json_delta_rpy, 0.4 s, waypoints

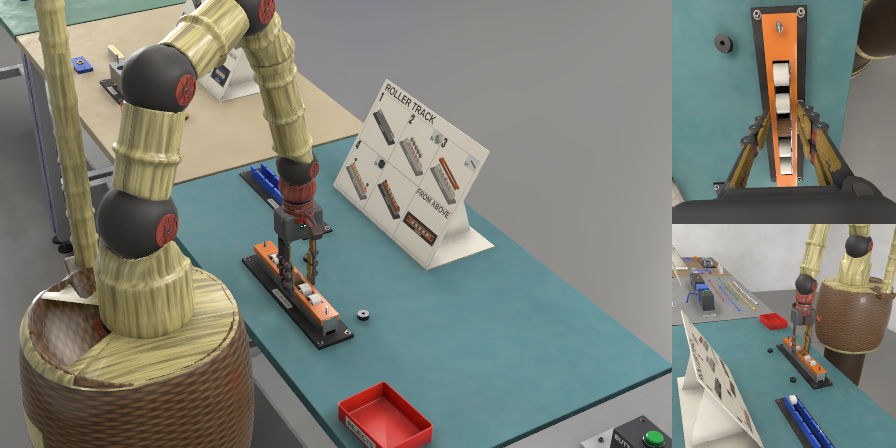R 411 259 64, -1 0 -100, -99 -10 1, 41. Camera -253 -1412 1372, 34 77 -55, 91 -41 0

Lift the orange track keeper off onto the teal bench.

{"arm": {"position": {"x": 3.6, "y": 0.8, "z": 33.5}, "grip": 0.22}}
